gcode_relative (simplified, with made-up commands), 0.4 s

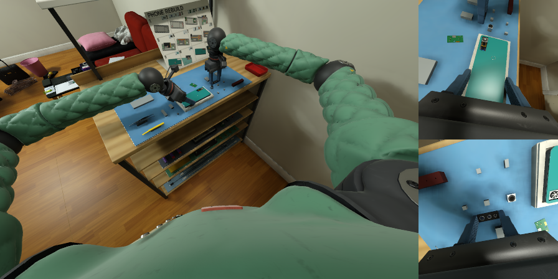R 836 -226 18, 0 0 -100, -41 91 0, 45. L 698 -50 39, 28 -62 -74, -91 -41 0, 75. Base. Camera 130 -18 506, 54 -13 -83, -24 -97 0

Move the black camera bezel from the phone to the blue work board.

T1 G91 G1 X-0.1 Y-0.5 Z-0.4 A0.0 B0.0 C0.0 S58.3
T2 G91 G1 X0.0 Y0.0 Z0.0 A0.0 B0.0 C0.0 S70.4
